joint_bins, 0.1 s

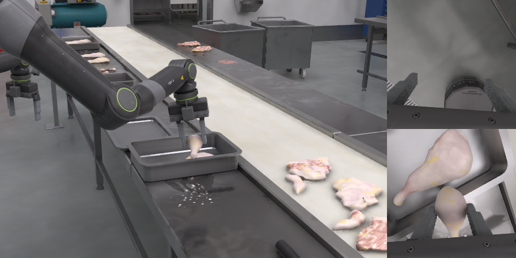R joints 28 33 69 22 -95 -28, 568 -483 961, 6 -16 -99, 38 -91 17, 49. L joints 44 8 49 10 -92 5, 642 235 922, 0 0 -100, 0 -100 0, 110. Torso joints 878. Camera -651 -1046 1455, 86 40 -32, 42 -91 1

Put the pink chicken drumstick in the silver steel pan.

133 118 128 118 122 144 98 128 128 128 128 128 128 255 128
